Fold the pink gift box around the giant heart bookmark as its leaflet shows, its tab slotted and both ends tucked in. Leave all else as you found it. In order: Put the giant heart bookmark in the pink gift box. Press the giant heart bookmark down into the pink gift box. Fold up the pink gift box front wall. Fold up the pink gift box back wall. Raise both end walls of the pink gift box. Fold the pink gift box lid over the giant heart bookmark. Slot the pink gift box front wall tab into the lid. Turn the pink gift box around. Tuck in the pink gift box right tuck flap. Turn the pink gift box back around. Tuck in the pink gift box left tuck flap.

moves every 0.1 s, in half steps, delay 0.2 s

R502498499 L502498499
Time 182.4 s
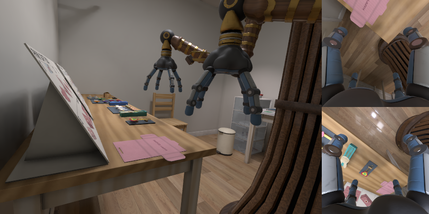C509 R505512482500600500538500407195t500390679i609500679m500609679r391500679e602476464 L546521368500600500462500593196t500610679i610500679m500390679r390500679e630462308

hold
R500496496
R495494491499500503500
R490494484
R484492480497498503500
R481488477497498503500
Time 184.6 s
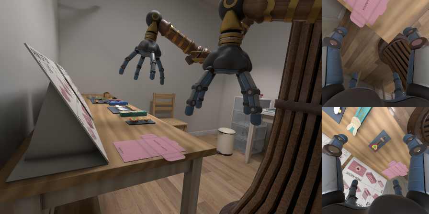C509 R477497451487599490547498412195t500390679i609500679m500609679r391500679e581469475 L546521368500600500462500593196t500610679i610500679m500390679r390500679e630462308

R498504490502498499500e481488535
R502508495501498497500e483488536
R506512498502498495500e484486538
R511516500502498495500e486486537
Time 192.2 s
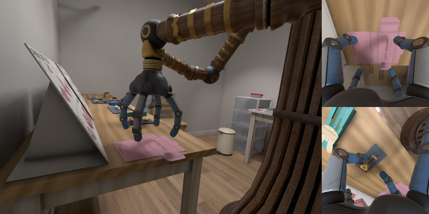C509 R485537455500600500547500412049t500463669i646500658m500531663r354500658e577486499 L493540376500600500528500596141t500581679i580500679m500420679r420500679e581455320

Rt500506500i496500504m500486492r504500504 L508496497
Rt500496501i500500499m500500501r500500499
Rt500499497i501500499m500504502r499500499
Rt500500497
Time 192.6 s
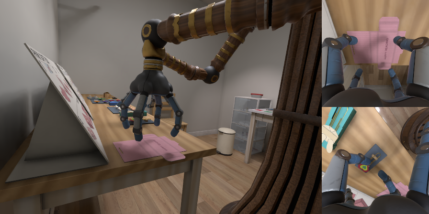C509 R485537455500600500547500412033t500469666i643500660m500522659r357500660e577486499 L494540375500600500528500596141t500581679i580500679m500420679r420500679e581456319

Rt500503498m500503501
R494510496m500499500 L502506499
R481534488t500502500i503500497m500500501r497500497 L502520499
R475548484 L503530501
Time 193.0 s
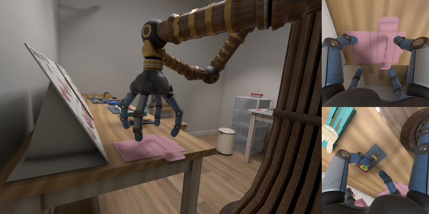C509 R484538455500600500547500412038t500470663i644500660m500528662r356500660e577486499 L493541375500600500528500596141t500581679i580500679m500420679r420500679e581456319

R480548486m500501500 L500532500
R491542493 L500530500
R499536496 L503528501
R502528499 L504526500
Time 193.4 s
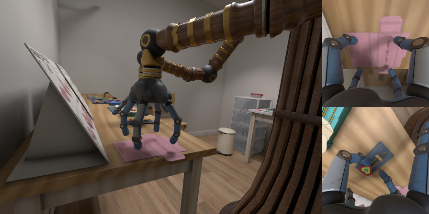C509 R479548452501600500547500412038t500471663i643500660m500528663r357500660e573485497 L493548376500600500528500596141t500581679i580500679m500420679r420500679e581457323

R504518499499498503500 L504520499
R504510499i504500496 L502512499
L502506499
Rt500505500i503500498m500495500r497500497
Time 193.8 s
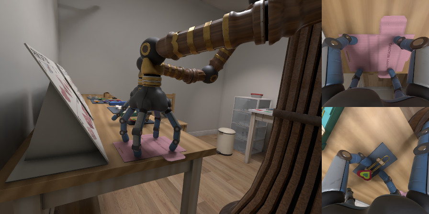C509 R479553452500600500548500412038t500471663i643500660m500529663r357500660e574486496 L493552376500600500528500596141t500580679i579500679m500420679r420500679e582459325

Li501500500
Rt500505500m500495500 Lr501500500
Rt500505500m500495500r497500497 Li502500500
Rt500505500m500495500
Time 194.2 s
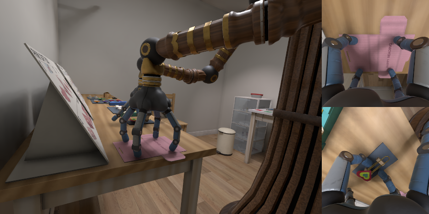C509 R479553452500600500548500412028t500476663i645500658m500524663r357500660e574486496 L493552376500600500528500596141t500580679i579500679m499420679r419500679e581458325

Rt500505500m500495500 Lm501499500
Rt500505500m500495500 Li502499500
Rt500505500m500495500
Rt500505500m500495500 Li503499500m502499500r502499501
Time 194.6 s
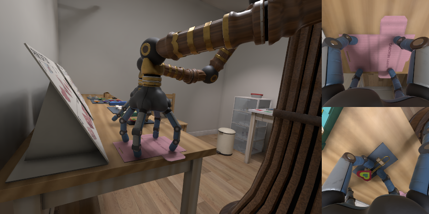C509 R479553452500600500548500412016t500483663i646500657m500518663r358500661e574486496 L493552376500600500528500596141t500580679i579500679m499420679r419500679e582459325

Rt500503497i499500501m500494496r497500497
Ri496500503m500494495r498500498 L506506500500506500500
R502498499i495500504r499500499 L511506502500518500500e497494499
R502492499i495500504m500496497r499500499 L517506506502532499500m499500500e502496493
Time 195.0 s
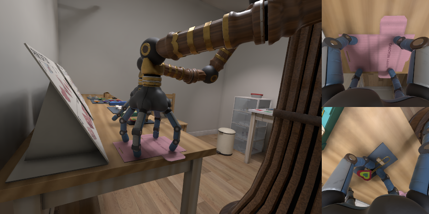C509 R479553452500600500548500412012t500484663i644500659m500516663r359500662e574486496 L493552376500600499530500595141t500580679i580499679m501420679r420501679e581458325

R502486499 L524506506502544499500e505500490
R504482499 L529506509501552502500i500503501e505502485
R502478499 L533506509501558502500i499503501r498497500e506500483
R502474499i499500501 L535506508500564500500i498502500m500501500r497496500e505500485
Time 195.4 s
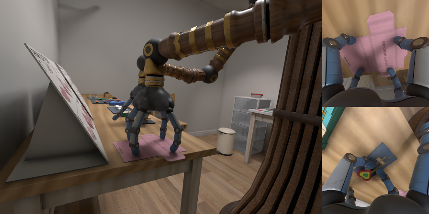C509 R479551452500600500548500412012t500484662i640500662m500516663r361500664e574486497 L497552378500600500556500583142t500580679i583499679m500419679r424502679e582458322

R502470499 L535506508502570499500i498500500r495496500e506498481
R504472499 L535504513504572500500r495497500e505496479
R502472499 L536504512502572499500i498500500e504494482
R503478497 L536504512502570499500r496497501e501494487
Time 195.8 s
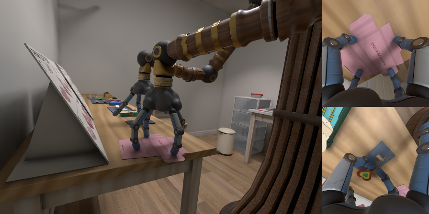C509 R479545452500600500548500412012t500484662i639500663m500516663r361500664e573485497 L504552380500600499589501546142t500580679i581500679m499419679r421500678e583457317

R506490493 L535504513504568499500m502502501e501494487
R508498488 L532504512502562499500i499502500e498492488
R510498486 L529504510502556499500t500499499m502502500e497492491
R508498488 L526504507503548497500r500499500e497492492
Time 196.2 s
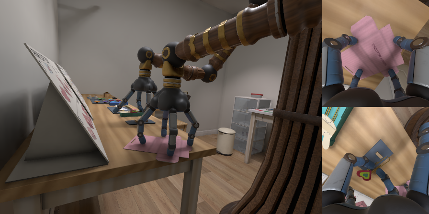C509 R480543451500600500548500412012t500484662i639500663m500516663r361500664e573485497 L510552383499600499600501498141t500580679i580499679m499420679r418499679e584455313

R508498488 L521504505503538497500i500502500r501499500
R515498477 L515504505501524497500i500502500r502499500
R524498461 L507500502501508497500r503499500
R530500448 L504490499r504500500
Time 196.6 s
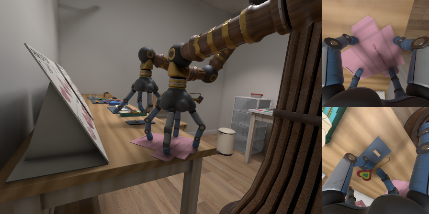C509 R482543447500600500548500412012t500484662i639500663m500516663r361500664e574486496 L514552384499600499596501471139t500579678i579500679m500421679r417499679e583454311

R531500444 L504474499t500501501
R533498445 L514464476502512499500i501499500m500499500r501501500
R534498447 L539464437500536500500m499499500r500501500e523476430
R540498434 L555468405500554500500e537466403
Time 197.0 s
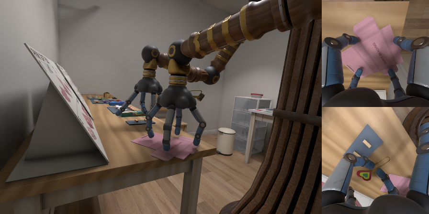C509 R488543436500600500548500412012t500484662i639500663m500516663r361500664e576488491 L515548383500600500595500468140t500580679i579501679m501421679r420499679e584452308

R549500414 L557468396499558498500e542462401
R554500403 L554476403505552502500e549458401
R552500404 L548486416514542510500e571466399
R550500411 L543496427523532515500e597486405
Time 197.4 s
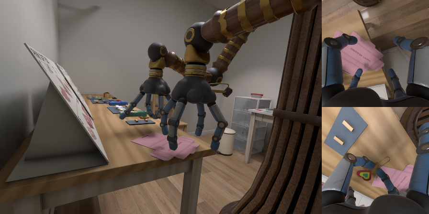C509 R497543418500600500548500412012t500484662i639500663m500516663r361500664e577491484 L526542362497600502575503433140t500580679i580500679m500421679r420500679e594444285

R547500421 L535502440528520519500e616508417
R544500428 L531506450534514524500e626520432
R541498427 L530508453537512525500
R544498424 L530508448538512527500
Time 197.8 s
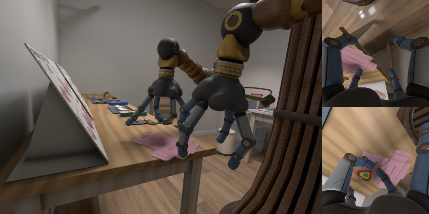C509 R507543400500600500548500412012t500484662i639500663m500516663r361500664e576492476 L533542349485596523559528424140t500580679i580500679m500421679r420500679e618444266

R544500424 L528510449538514527500
R535500440e478492474 L526510454534512524500
R525500457 L523510459531510521500
R519500465 L520510463531510521500e585550522
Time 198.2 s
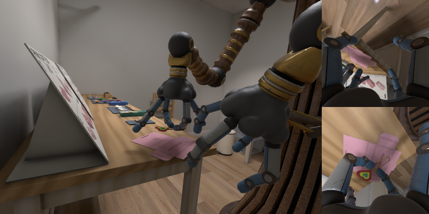C509 R516543384500600501548501412012t500484662i639500663m500516663r361500664e573491470 L538543340471582550543557430140t500580679i580500679m500420679r420500679e645448259

R520500467 L514506476523506515500e567554531
R520500467 L507502491509502507500
R515500477
R507500491
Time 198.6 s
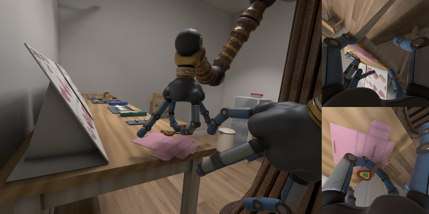C509 R520544376500600500548500412012t500484662i639500663m500516663r361500664e571490466 L541544334466569563533572439140t500580679i580500679m500420679r420500679e658457263

hold
R501498504
hold
hold
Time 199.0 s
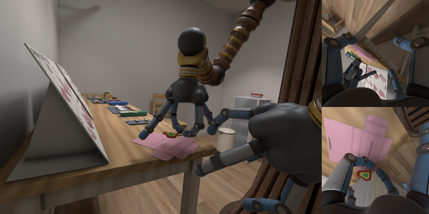C509 R521544375500600500548500412012t500484662i639500663m500516663r361500664e571490465 L541545334466570563533572439140t500580679i580500679m500420679r420500679e658456263

hold
R500500504 L500498504
R500500506
hold
L501498504
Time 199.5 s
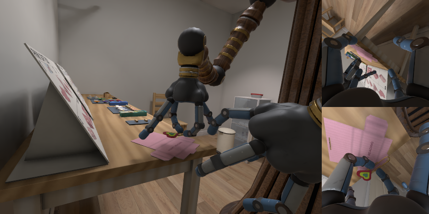C509 R520544375500600500548500412012t500484662i639500663m500516663r361500664e571490465 L541545334466570563534572439140t500580679i580500679m500420679r420500679e658456263

hold
R501500502500498500500
R497506510500486500500
R495514517500472500500
R494516519500466500500
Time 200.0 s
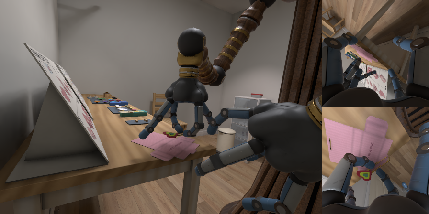C509 R520544375500600500550500413012t500484662i639500663m500516663r361500664e571490466 L541545334466570563534572439140t500580679i580500679m500420679r420500679e658456263

R492516520500466500500
R492516520500466500500
R494516519500466500500
R494514519500468500500
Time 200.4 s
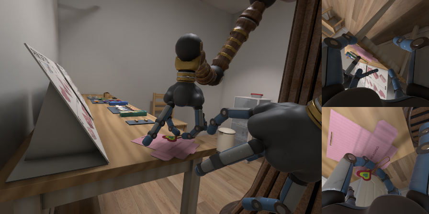C509 R519548379500600500570500428012t500484662i639500663m500516663r361500664e570489470 L541545335466570563533572439140t500580679i580500679m500420679r420500679e658456263

R495516517500470500500
R496520512500480500500
R498524507
R501518504
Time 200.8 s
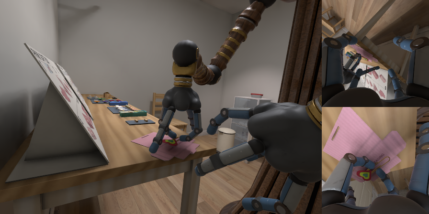C509 R518552382500600500585500447012t500484662i639500663m500516663r361500664e569488473 L541545335466570563534572439140t500580679i580500679m500420679r420500679e658456263

R503510501
R501506502
Rm500497498r498500498
Rt500501499m500499499r499500499
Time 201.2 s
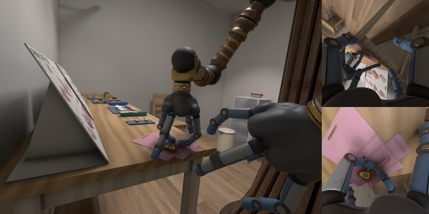C509 R518556382500600500585500448012t500484662i639500663m500516663r361500664e569488473 L541545335466570563534572439140t500580679i580500679m500420679r420500679e658456263

Rt500499500m500501500r499500499
Rt500498500
R501500502500498500500t500497500m500502500
Rt500496500i501500499m500504500r496500497
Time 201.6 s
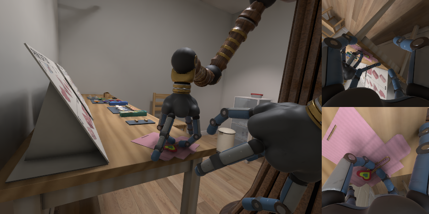C509 R517556383500600500585500448014t500484662i639500663m500517663r364500666e569488473 L541545335466570563534572439140t500580679i580500679m500420679r420500679e658456263

Rt500492500i504500497m500509500r493500495
Rt500487500i505500496m500514500r494500495
Rt500489500i505500496r494500495
hold
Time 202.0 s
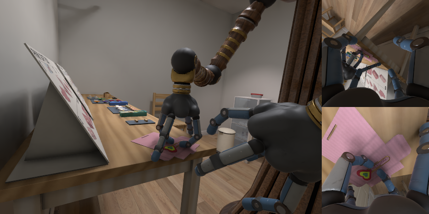C509 R517556382500600501586500448027t500476662i642500661m500523662r360500663e569488473 L541545335466570563534572439140t500580679i580500679m500420679r420500679e658456263

Ri502500498r495500496
Rr497500497
R501498504
R501494504r497500497
R501488502
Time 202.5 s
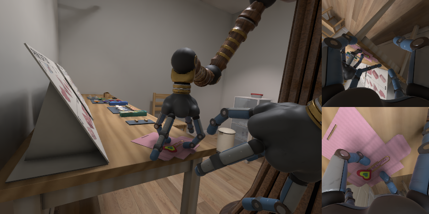C509 R517556382500600501586500448045t500468662i645500658m500532663r356500660e569488473 L541545335466570563534572439140t500580679i580500679m500420679r420500679e658456263

R501482502
R501480502
R501476504
R501474504
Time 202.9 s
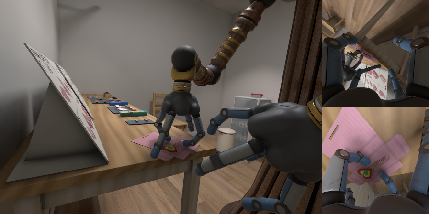C509 R517553382500600500586500448045t500468662i646500658m500532663r357500660e569488473 L541545335466570563534572439140t500580679i580500679m500420679r420500679e658456263

R501484502
hold
hold
hold
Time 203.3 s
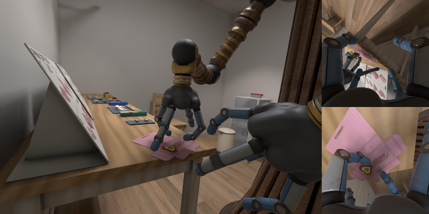C509 R517550383500600500586500448045t500468662i646500658m500532663r357500660e568488473 L541545335466570563534572439140t500580679i580500679m500420679r420500679e658457263

R503486503t500497503m500504504
R501476504t500493509m500509511
R493482505498490501500t500489515m500511513
R488496509500480500500t500486511m500516511
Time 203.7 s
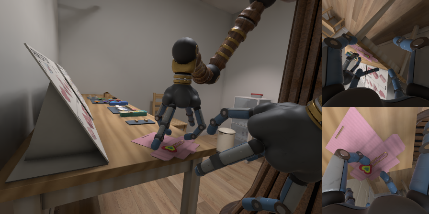C509 R517547383500600500586500448053t500464667i646500658m500537668r357500660e567487474 L541545335466570563534572439140t500580679i580500679m500420679r420500679e658456263

R484500510500476500500t500485506m500517506
R484500510500476500500t500484501m500519502
R485500512500478500500t500483500m500518500
R485498512500478500500t500480500m500518500
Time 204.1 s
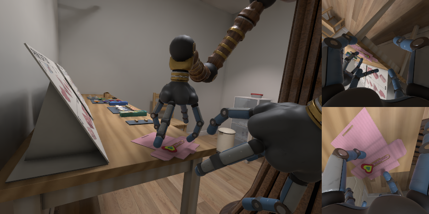C509 R514547384500600500593500463093t500445678i646500658m500557679r357500660e563485476 L541545335466570563534572439140t500580679i580500679m500420679r420500679e658456263

R486498509499476498500t500480501m500518500
R486500509500476500500t500481500m500518500
R484500510498476501500t500482500m500518500
R484500510498476501500t500485500m500515500
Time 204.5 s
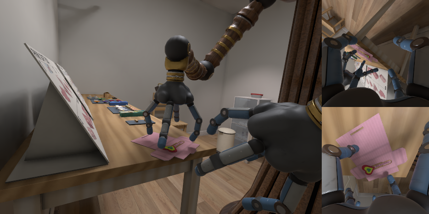C509 R511547386500600501598500480141t500419679i646500658m500580679r357500660e559482478 L541545335466570563534572439140t500580679i580500679m500420679r420500679e658456263

R484498510500478500500
R486498509500478500500
R486498509500476500500m500502500
R486500509500478500500
